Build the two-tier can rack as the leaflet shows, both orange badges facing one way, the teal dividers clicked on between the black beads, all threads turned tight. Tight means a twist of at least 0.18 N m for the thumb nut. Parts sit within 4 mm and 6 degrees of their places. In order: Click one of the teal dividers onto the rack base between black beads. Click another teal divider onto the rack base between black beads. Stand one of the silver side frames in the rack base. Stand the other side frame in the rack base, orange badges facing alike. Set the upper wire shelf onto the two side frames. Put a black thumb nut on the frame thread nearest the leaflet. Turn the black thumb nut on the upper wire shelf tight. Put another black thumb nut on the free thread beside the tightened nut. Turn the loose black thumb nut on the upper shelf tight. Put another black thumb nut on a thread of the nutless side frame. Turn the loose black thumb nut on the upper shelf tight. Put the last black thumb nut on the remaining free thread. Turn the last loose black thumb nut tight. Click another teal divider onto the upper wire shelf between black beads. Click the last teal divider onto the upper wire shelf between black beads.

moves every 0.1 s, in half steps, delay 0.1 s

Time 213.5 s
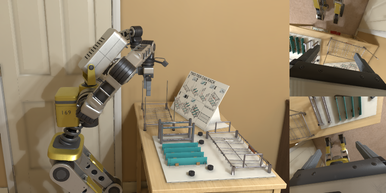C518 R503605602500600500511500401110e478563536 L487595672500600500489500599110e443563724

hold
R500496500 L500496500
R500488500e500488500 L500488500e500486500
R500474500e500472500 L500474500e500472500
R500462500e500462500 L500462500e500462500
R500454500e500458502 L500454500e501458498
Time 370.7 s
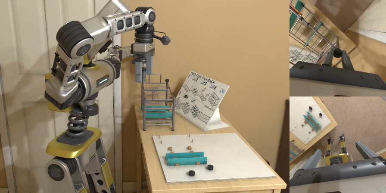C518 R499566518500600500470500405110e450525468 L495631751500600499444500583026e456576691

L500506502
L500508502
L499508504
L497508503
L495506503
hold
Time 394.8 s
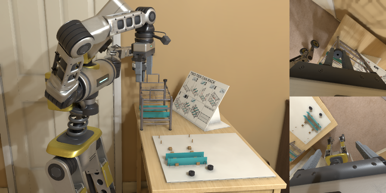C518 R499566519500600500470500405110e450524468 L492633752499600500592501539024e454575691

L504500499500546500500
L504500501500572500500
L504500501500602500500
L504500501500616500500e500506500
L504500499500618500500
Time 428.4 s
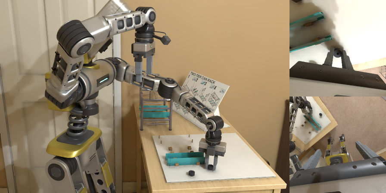C518 R499566519500600500470500405110e450524468 L576678551500600501592500460024e528598598

L491424531500488500500e523438568
L482416558500482502500e522430596
L471428590499474502500e514438620
L466444610500466502500e500446630
L464450618500462502500
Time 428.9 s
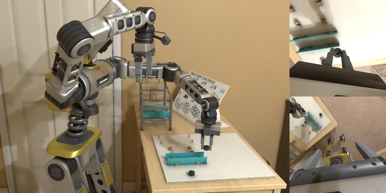C518 R499566519500600500470500405110e450525468 L571659566501600500597499476024e532583619

L462452619500462502500
L462454619500462502500
L461454617500462502500
L461456617500462502500
L464456618502462501500
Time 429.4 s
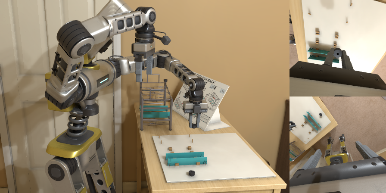C518 R499566519500600500470500405110e450525468 L560646597500600500599500512024e523574653

L464454620502464501500
L462452619500464502500
L462454619500462500500
L464454618500462500500
L464454618502464501500
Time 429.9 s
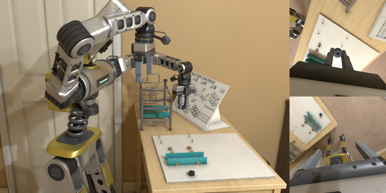C518 R499566519500600500470500405110e450525468 L550633629501600499589500545024e500575678

L465458616502464501500
L466466610500466502500
L468474597500470502500
L477484574502478501500
L487492549502486501500
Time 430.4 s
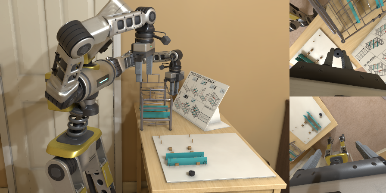C518 R499566519500600500470500405110e450525468 L540624657500600500572500570024e478582689

L495498522500492500500
L500500506
hold
hold
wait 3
L500512502
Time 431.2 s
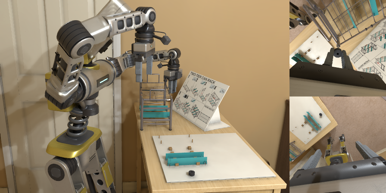C518 R499566519500600500470500405110e450525468 L539623662500600500568500573024e474583690

L499522504
L499522504
L499516502
L500510502
L500508500
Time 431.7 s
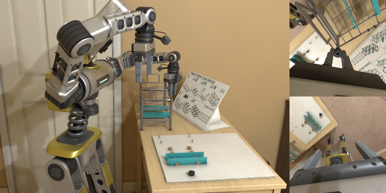C518 R499566519500600500470500405110e450525468 L539628662500600500568500573024e473584690

L500508500
L500508500
L500512500
L500516500
L500520500
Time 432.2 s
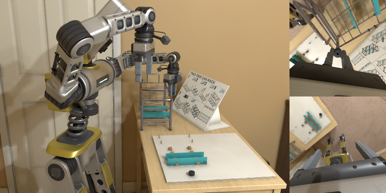C518 R499566519500600500470500405110e450525468 L539628663500600500568500573024e473584690

L498522500
hold
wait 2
L498518500
L498514500
L499510502
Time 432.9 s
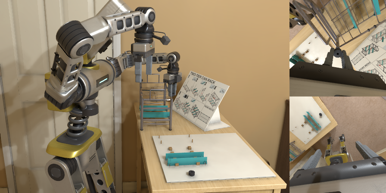C518 R499566519500600500470500405110e450525468 L539628662501600500568499573024e473584690

L500508500
L500508500500500502500
L500508498
L498508499
L496506499
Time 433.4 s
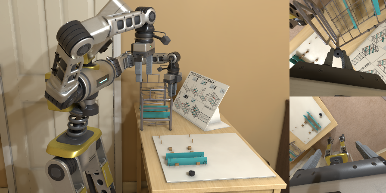C518 R499566519500600500470500405110e450525468 L539628662500600501568500573024e473584690

hold
L496508501
L498506500
L500504498
L500502498
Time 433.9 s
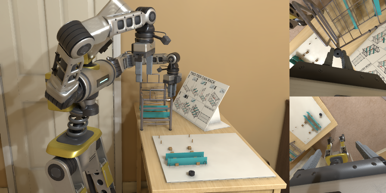C518 R499566519500600500470500405110e450525468 L539629663500600500568500573024e473584690

L500504498
L500506500498500499500
L500508500
L500506500
L500506498
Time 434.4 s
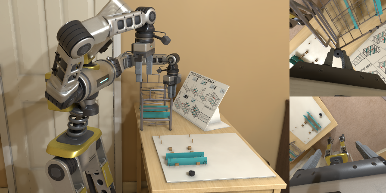C518 R499566519500600500470500405110e450525468 L539631663501600500568500573024e472584690

L502506500500500498500
L502508500
L502510500
hold
L500508500498500500500
hold
L500508500499500502500
L500506500
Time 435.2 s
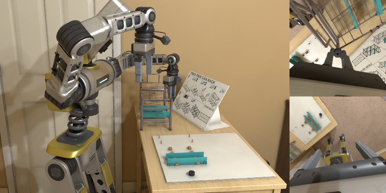C518 R499566519500600500470500405110e450525468 L539631662501600500568500573024e472584690

L500500500500500500500
hold
hold
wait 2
L500500500500550500500
L500500500500598500500
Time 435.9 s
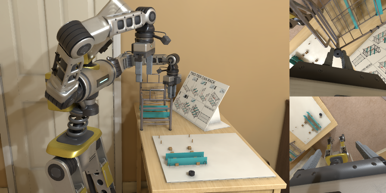C518 R499566519500600500470500405110e450525468 L539631662501600500568500573024e472584690

L500500500500616500500
L500500500500618500500
L500500500500618500500e501506498
L500500500500618500500
L500502500500618500500
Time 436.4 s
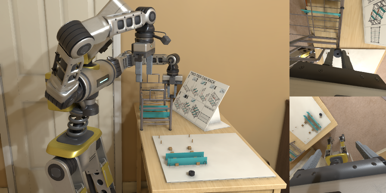C518 R499566519500600500470500405110e450525468 L539631662500600499598500479024e472584690

L500502500500618500500
L500502500500618500500
L500502500500618500500e500502500
L500502500500618500500
L500502502500618500500
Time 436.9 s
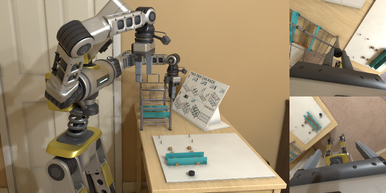C518 R499566519500600500470500405110e450525468 L539631662499600500525500403024e473583690

L500502502500618500500
L500502502500618500500e500504498
L500502502500618500500
L500502502500618500500
L500502502500618500500
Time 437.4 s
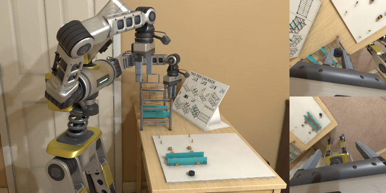C518 R499566519500600500470500405110e450525468 L539631662499600500424500435024e473583690

L500504502500618500500e496502501
L500504502500618500500
L500504502500618500500
L500504502500618500500e498504499
L500504502500618500500
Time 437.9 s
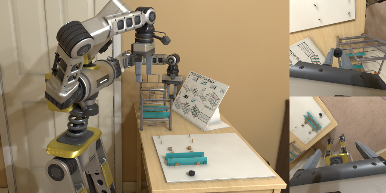C518 R499566519500600500470500405110e450525468 L539631662500600501408500539024e472583690

L500504502500618500500
L500504502500610500500
L500504502500568500500
L500504502500524500500
hold
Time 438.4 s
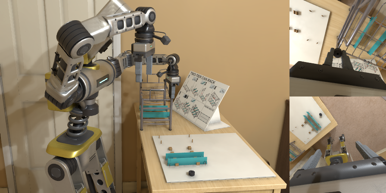C518 R499566519500600500470500405110e450525468 L539631662501600500479500598024e472583690

hold
L500500500
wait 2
L500500500500500500500
L500500502500500500512
L500502502500498500500
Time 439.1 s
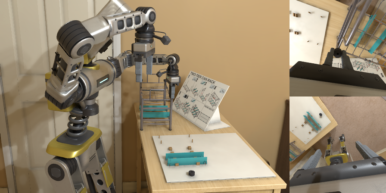C518 R499566519500600500470500405110e450525468 L539631662501600500481500598025e472583690

L500502500500494500500
L500502500500458500500
L500502500500414500500
L500500500500390500500
L500500500500386500500
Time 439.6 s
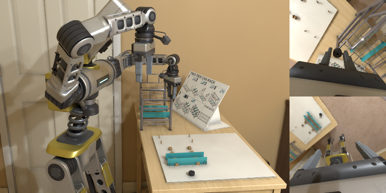C518 R499566519500600500470500405110e450525468 L539632663500600501441500581036e472582690

L502500500500384500500e501506498
L500500500500384500500
L500498500500386500500
L498500499500386500500
L500500500500386500500
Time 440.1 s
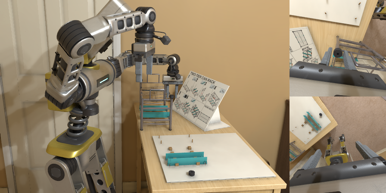C518 R499566519500600500470500405110e450525468 L539631663500600501401500486036e472583690

L500500500500384500500
L500500500500384500500e501504498
L500500500500384500500
L500500500500384500500
L500502500500384500500
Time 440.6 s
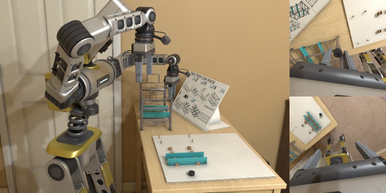C518 R499566519500600500470500405110e450525468 L539631663499600500467500406036e473583690

L500500500500384500500
L500500500500386500500e500504498
L500500500500386500500
L502500500500386500500
L500500500500386500500
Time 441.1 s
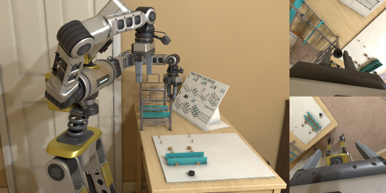C518 R499566519500600500470500405110e450525468 L539631663500600499568499426036e472583690

L500500500500386500500e500506498
L500500500500384500500
L500500500500384500500
L500500500500384502500
L500500500500388500500
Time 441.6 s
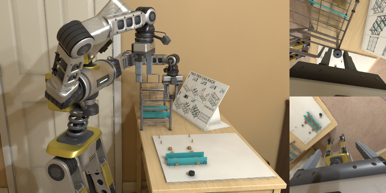C518 R499566519500600500470500405110e450525468 L539631663501600499597500526036e472583690

L500500500500424500500
L500500500500470500500
L500500500500494500500
hold
L500500500500500500464
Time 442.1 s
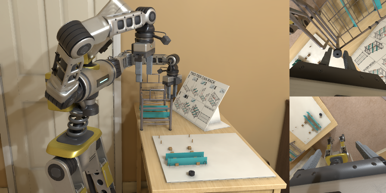C518 R499566519500600500470500405110e450525468 L539631663501600500575500566036e472582690

L500500500500502500500
L500500500500508500500
L500500500500542500500e500508498
L500500500500584500500
L500500500500608500500
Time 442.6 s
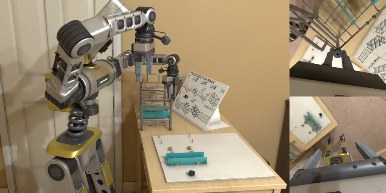C518 R499566519500600500470500405110e450525468 L539631663501600500588500547025e472583690

L500500500500616500500
L500500500500618500500
L500500500500616500500e503504497
L500500500500592500500
L500500500500560500500
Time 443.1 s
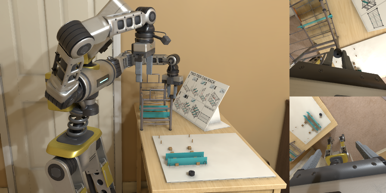C518 R499566519500600500470500405110e450525468 L539631663500600499584500446025e472583690

L500500500500544500500
L500500500500540500500
L498500500500538500500
L498500500500540500500
L498500500500566500500
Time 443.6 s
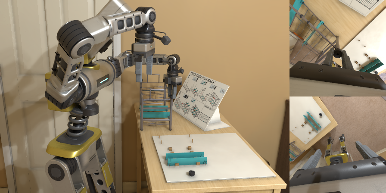C518 R499566519500600500470500405110e450525468 L539631663500600499555500416025e472583690

L498500500500596500500
L498500500500614500500e503504497
L498500500500616500500
L498500500500592500500
L498500500500560500500
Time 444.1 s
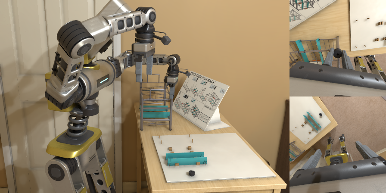C518 R499566519500600500470500405110e450525468 L539631662499600500467500406025e473583690

L498500500500542500500
L499500502500538500500
L499500502500540500500
L499502502500542500500
L499502502500564500500
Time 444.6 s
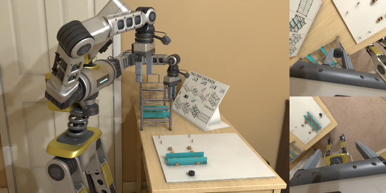C518 R499566519500600500470500405110e450525468 L539631662499600500431500428025e473582690

L499502502500596500500e500504498
L500502502500614500500
L500502502500614498500
L500500502500590498500
L500500502500560500500
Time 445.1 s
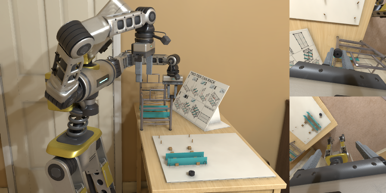C518 R499566519500600500470500405110e450525468 L539632662500600500400500510025e473582690

L500500502500544500500
L500500502500540498500e498506499
L500500502500538500500
L500500502500540500500
L500500502500566498500
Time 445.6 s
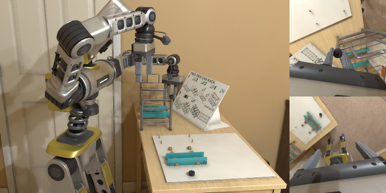C518 R499566519500600500470500405110e450525468 L539632662500600501413499550025e472583690

L500500502500596498500
L500500502500612500500
L500500502500614500500e498506499
L502500501500578498500
L502500501500532500500
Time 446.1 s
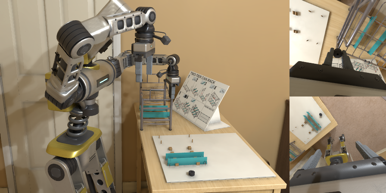C518 R499566519500600500470500405110e450525468 L538632663500600500485500599025e472583690

hold
hold
L500500502500498498511
L500500502500488498500
L502500500500448500500
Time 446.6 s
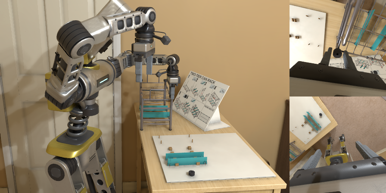C518 R499566519500600500470500405110e450525468 L539632663501600500491500600036e472583690

L501500498500406500500
L500500498498388500500
L500500500498386500500
L500500500500384500500e501504498
L500500500500384500500
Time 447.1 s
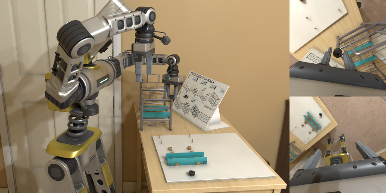C518 R499566519500600500470500405110e450525468 L539632663500600500416500554036e472582690

L500500500500386500500
L498500500500386500500
L500500500500386500500
L500500500500384500500e500506498
L500500500500384500500
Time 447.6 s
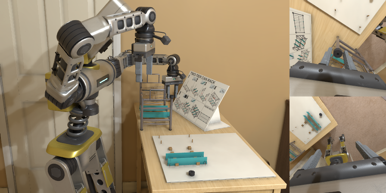C518 R499566519500600500470500405110e450525468 L539632663500600500413500451036e472582690

L500500500500384500500
L500500500500384500500
L500500500500384500500
L500500500500384500500e501504498
L500500500500386500500
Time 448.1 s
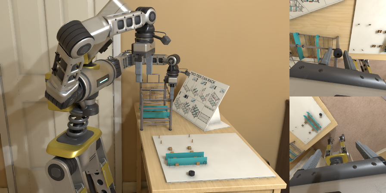C518 R499566519500600500470500405110e450525468 L539632663499600500504500400036e472582690

L500500500500386500500
L500500500500386500500
L500500500500386500500
L500500500500384500500e498506499
L500500498500384500500
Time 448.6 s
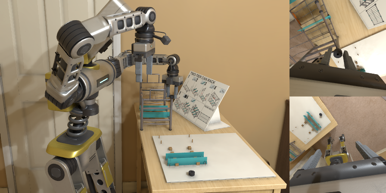C518 R499566519500600500470500405110e450525468 L539632663500600499590500456036e472582690

L502500500500384500500
L500500500500384500500
L500500500500394500500
L500500500500434500500
L500500500500476500500
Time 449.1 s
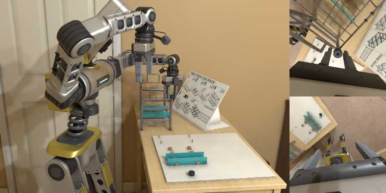C518 R499566519500600500470500405110e450525468 L539632663501600500585500553036e472582690

hold
L500500500
L500500500500500500464
L500500500500502500500
L500500500500512500500e501508498
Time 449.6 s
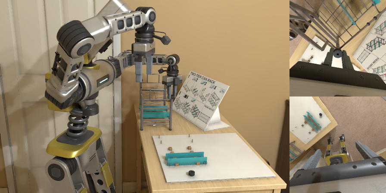C518 R499566519500600500470500405110e450525468 L539632663501600500582499557026e472582690

L500500500500550500500
L500500500500592500500
L500500500500612500500
L500500500500616500500
L500500500500618500500e505504497
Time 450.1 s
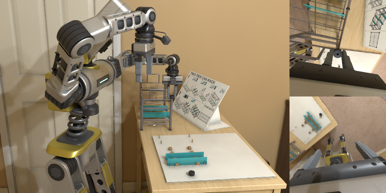C518 R499566519500600500470500405110e450525468 L539632663500600499600500491026e472583690

L500500500500618500500
L500500500500618500500
L500500500500618500500
L500500500500618500500
L500500500500618500500e503504497
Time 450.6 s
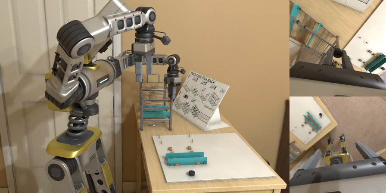C518 R499566519500600500470500405110e450525468 L539632663500600499536500407026e472582690

L498500500500618500500
L498500500500618500500
L500500500500618500500
L500502500500618500500
L500502500500618500500e498506499
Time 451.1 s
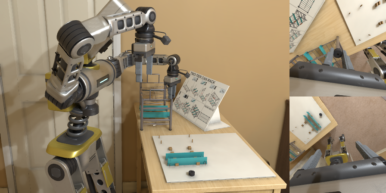C518 R499566519500600500470500405110e450525468 L539632662499600500433500426026e473582690

L500502502500618500500
L500502502500618500500
L500502502500618500500
L500502502500618500500
L500500502500612500500
